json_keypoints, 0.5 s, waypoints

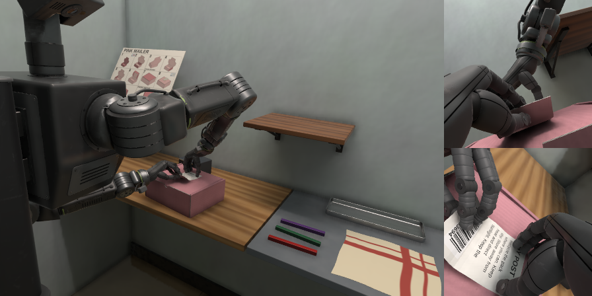R 575 -38 101, 0 1 -100, 27 96 1, 44, tips 13 11 105, 18 68 106, 3 68 105, -10 69 102, -23 69 92. L 502 -21 112, 68 -59 -44, -52 3 -85, 0, tips 13 -34 104, 18 -44 106, 3 -45 104, -11 -44 102, -23 -41 92. Base. Camera -332 -563 528, 87 39 -29, 42 -90 7
{"right": {"points": [574.4, -38.8, 221.5, 566.2, -69.0, 101.3, 583.8, -7.2, 101.7], "thumb": [12.8, 11.0, 104.6], "index": [17.7, 67.7, 105.5], "middle": [3.5, 67.9, 105.0], "ring": [-10.2, 68.5, 102.3], "little": [-23.3, 69.5, 91.9]}, "left": {"points": [420.7, 50.2, 164.9, 496.7, -20.3, 103.5, 507.2, -20.9, 120.5], "thumb": [12.8, -34.0, 104.0], "index": [18.3, -44.2, 105.6], "middle": [2.8, -45.0, 104.3], "ring": [-10.6, -43.9, 101.6], "little": [-22.8, -40.8, 91.9]}, "base": [0.0, 0.0, 0.000]}

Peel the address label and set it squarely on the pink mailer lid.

{"right": {"points": [574.0, -39.4, 218.1, 566.3, -68.2, 97.7, 583.7, -7.3, 98.6], "thumb": [11.9, 11.2, 103.9], "middle": [2.5, 67.9, 106.0], "ring": [-10.3, 68.3, 102.3]}, "left": {"points": [409.7, 57.9, 178.2, 478.7, -11.0, 103.8, 505.1, -12.4, 146.9], "thumb": [12.8, -13.5, 104.5], "index": [18.2, -61.8, 105.7], "middle": [2.8, -61.6, 105.4], "ring": [-10.6, -57.8, 101.6], "little": [-22.6, -62.6, 91.8]}, "base": [-0.2, 0.0, 0.000]}
